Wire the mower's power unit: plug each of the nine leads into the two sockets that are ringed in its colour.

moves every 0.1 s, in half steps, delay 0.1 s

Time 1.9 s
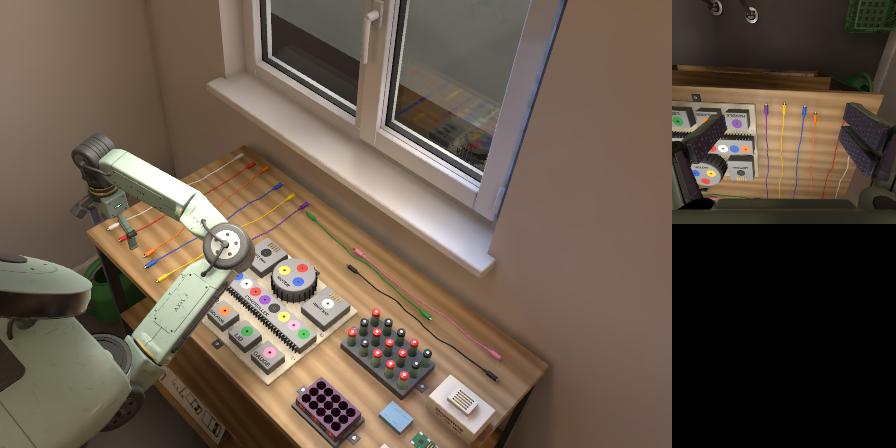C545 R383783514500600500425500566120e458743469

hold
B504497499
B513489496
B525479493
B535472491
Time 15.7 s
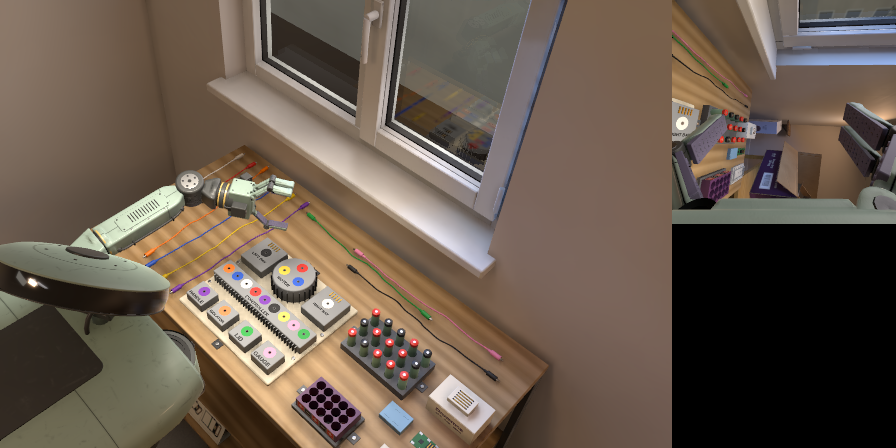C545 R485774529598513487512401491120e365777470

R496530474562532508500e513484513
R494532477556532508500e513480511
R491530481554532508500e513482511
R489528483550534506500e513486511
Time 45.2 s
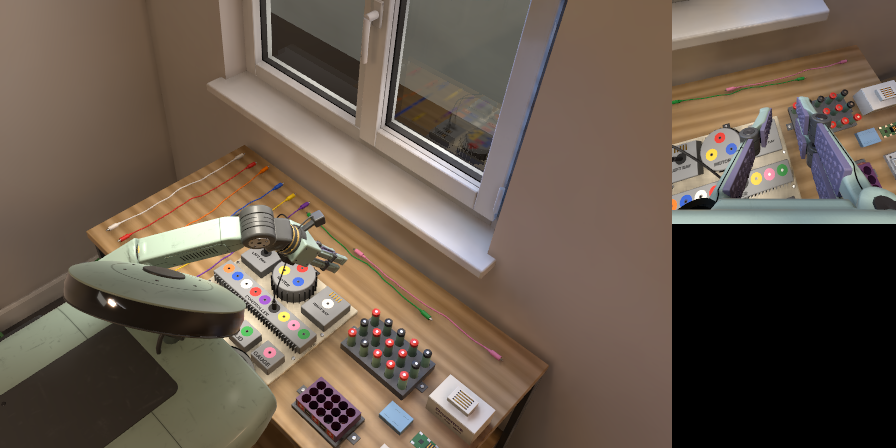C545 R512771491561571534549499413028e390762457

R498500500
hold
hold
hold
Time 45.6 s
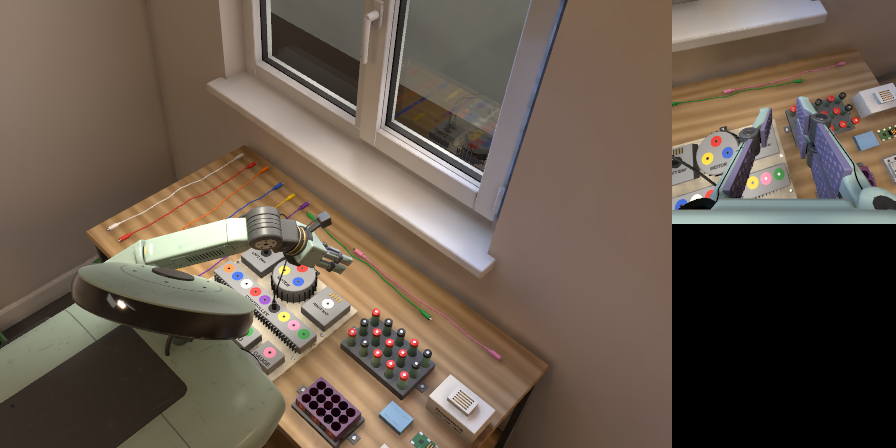C545 R514771490561571534549499413028e394762456

hold
hold
hold
Re503510508
Re507528521
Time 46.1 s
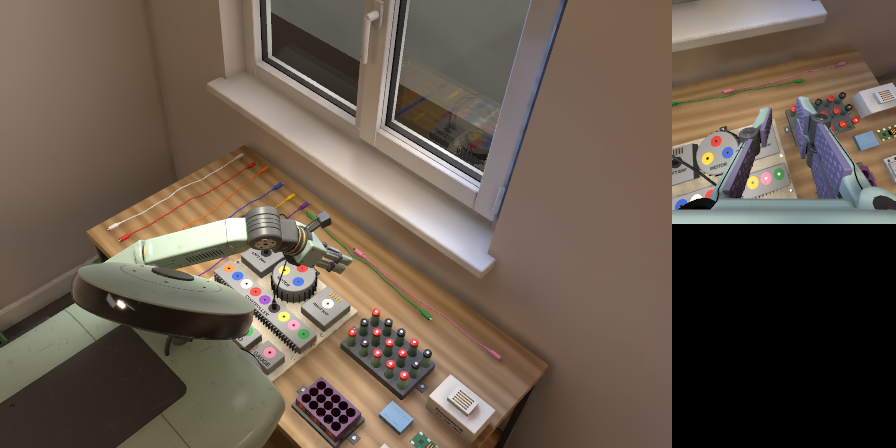C545 R514771490561571534549499413028e394762456

Re514538529
R508500501498494502500e522520532
R528500498495480508500e538460531
R553502494491464513500e567408539
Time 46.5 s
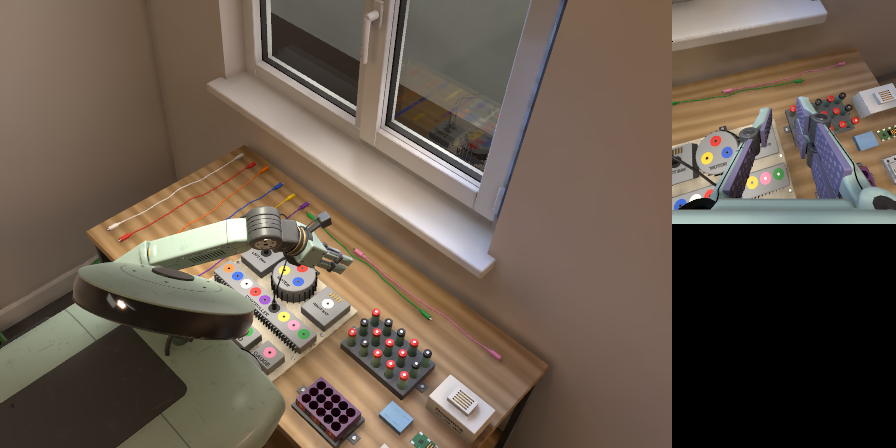C545 R514771490561572534550498414028e397768461

R575508491485452515500e607384550
R589516490481444515500e642400564
R597528491481442513500e667442576
R597542491481446511500e673490576
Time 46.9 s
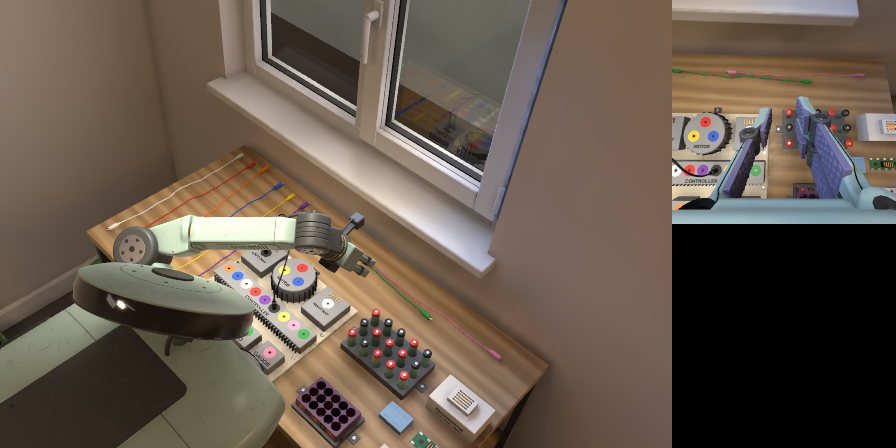C545 R529773489539581543576497435028e418747472

R599552489481450507500e670514564
R595558489482456505500e648510537
R593562489482456503500e633504517
R593562491482456501500
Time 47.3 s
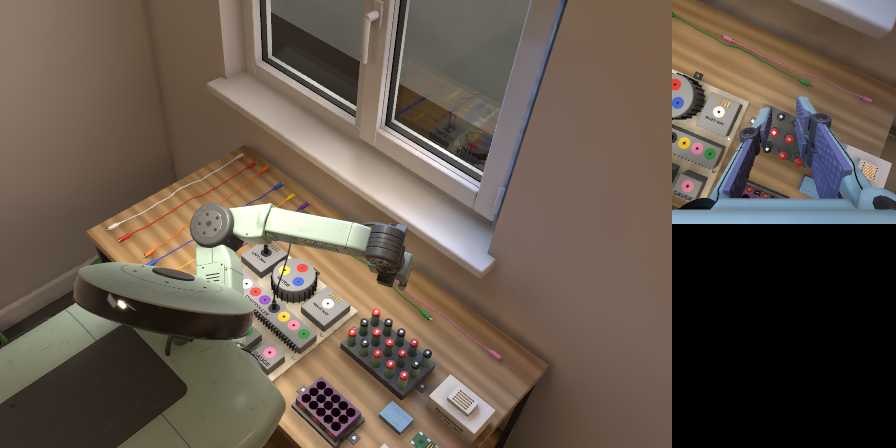C545 R550783487518589541595496468028e454746485

R593562491480456501500
R591562490480456499500
R593562491480456495500
R593564491480456493500
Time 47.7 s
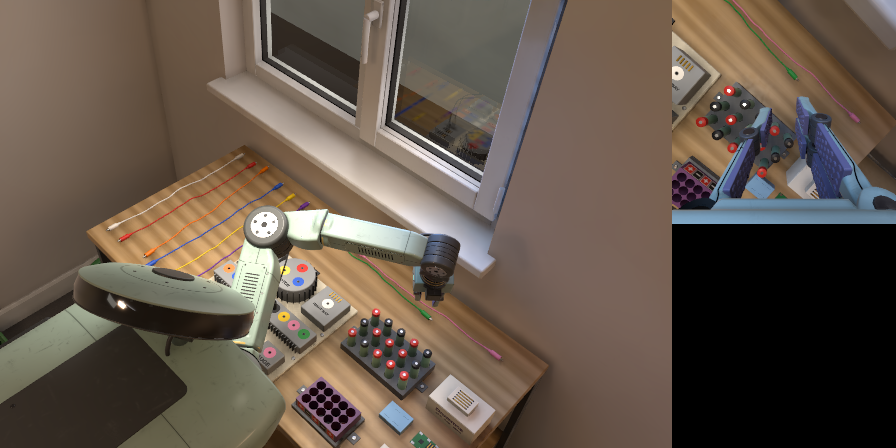C545 R570796485504595532600495501028e480748485

R591564490482456493500
R591564490483456491500e586540480
R591564490483456489500e580538476
R591564490485456487500e572548475
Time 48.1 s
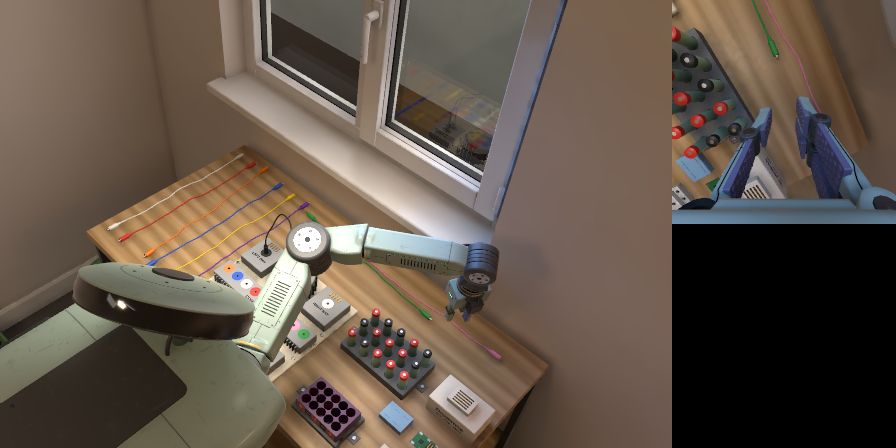C545 R590809482500598520593493535028e501757482

R591568490485456485500e570552473
R583570492487460485500
R567572495491468487500
R546568497493478491500
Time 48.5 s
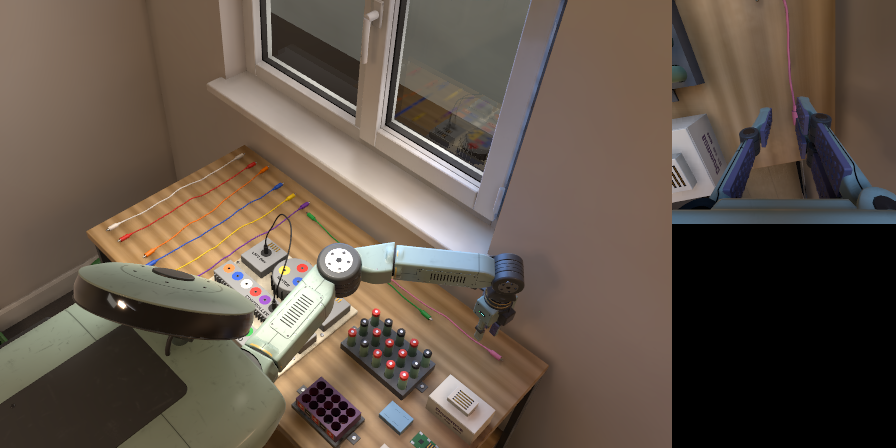C545 R609823480503599510577491563028e516766475

R526556502496488494500
R512542505498494496500
R504524502
hold
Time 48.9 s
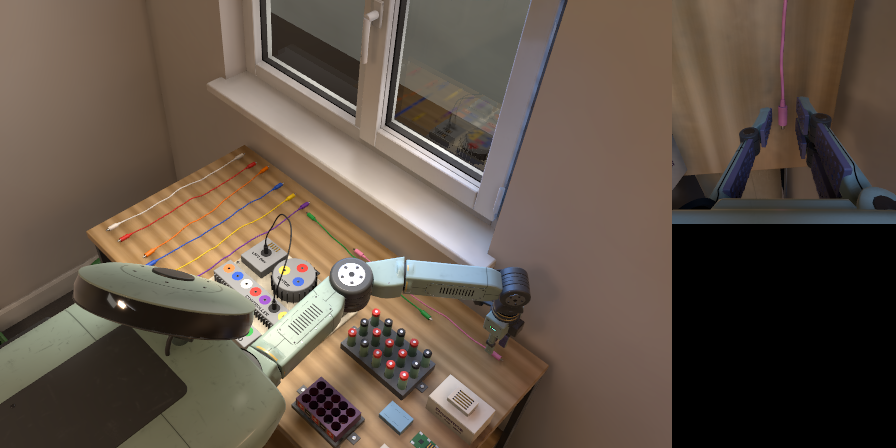C545 R616835480506600507569491572028e521773473

R500500500
hold
R500502502500500500494
R498512502
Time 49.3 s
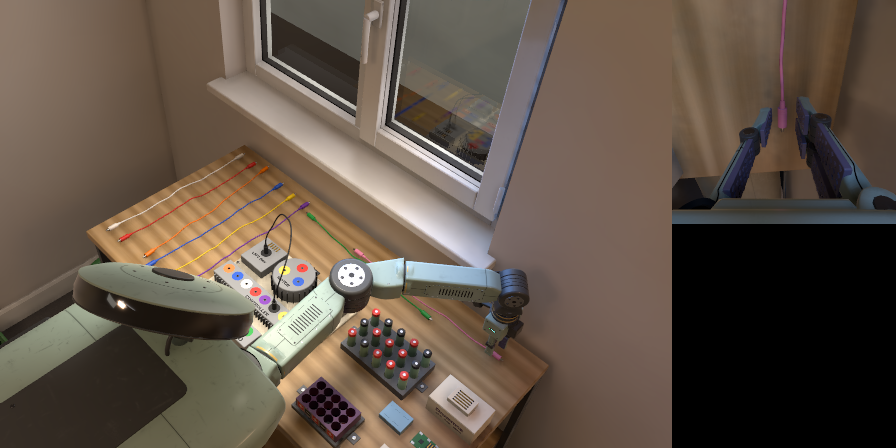C545 R616836480507600507569490572028e521774473

R498520502
R498524502
R498522502
R500516500
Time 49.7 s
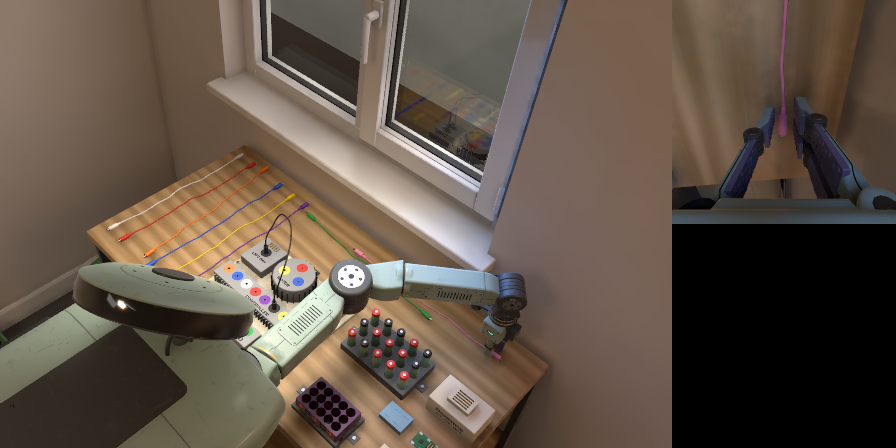C545 R615840481507600507569490572022e521776473

R500508500
hold
hold
R500500500500500500488
hold
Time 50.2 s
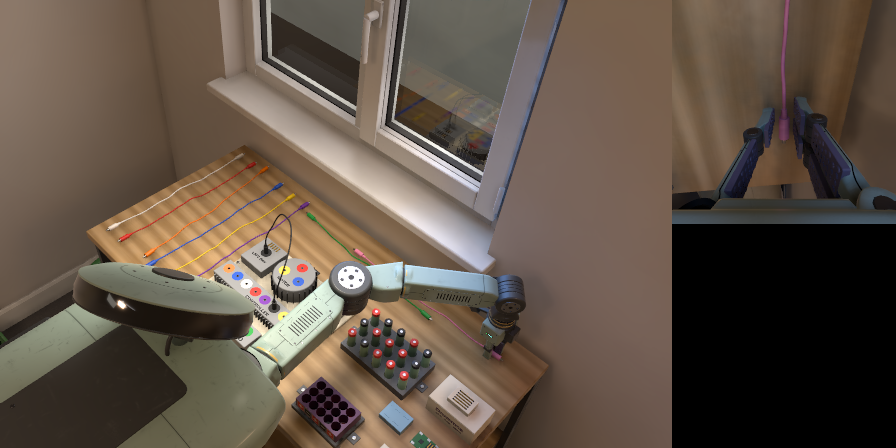C545 R615841480507600507569490572022e521777473

hold
hold
hold
hold
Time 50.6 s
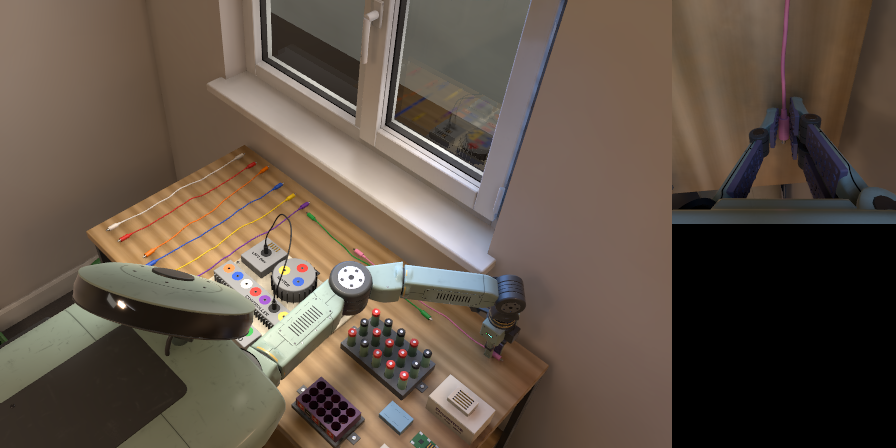C545 R615841480507600507569490572012e521777473

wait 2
R492474501500502500500
R480446503502506502500
R460430501506516504500
R442430498507528509500
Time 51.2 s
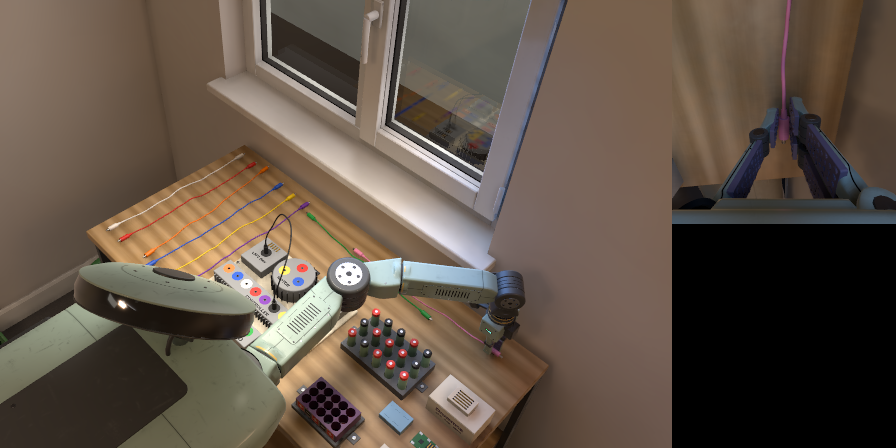C545 R612834481506599508571490569012e517771476

R428438501511538513500
R420446502513546513500
R415452508517552513500
R415454518519554513500
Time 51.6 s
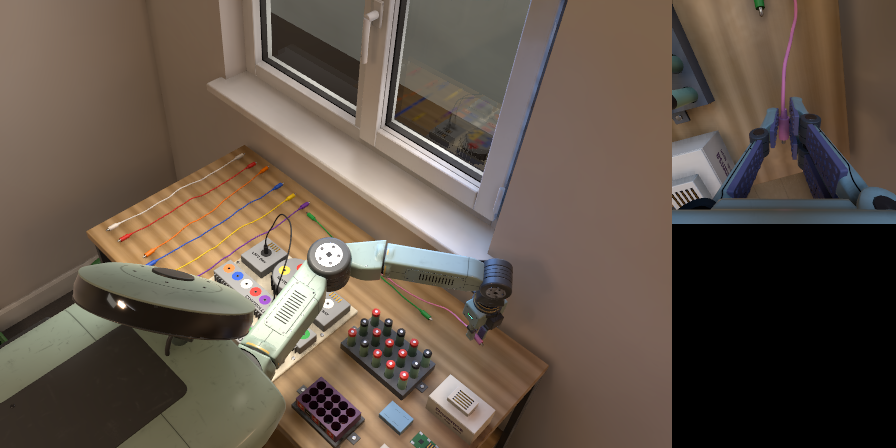C545 R599822481502599515587490549012e507763480

R418460524521554512500
R420464526521554510500
R432470523518546507500
R447478518514536503500
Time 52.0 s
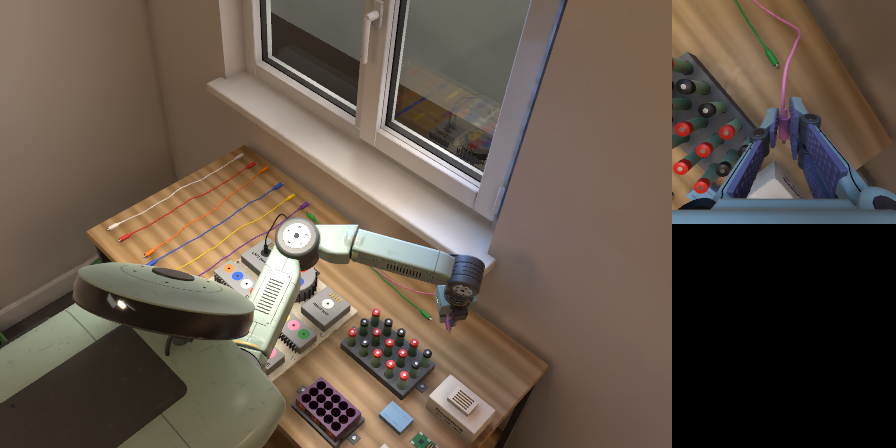C545 R579812486505595531600493505012e486752486

R469488510508522503500
R488496505
hold
hold
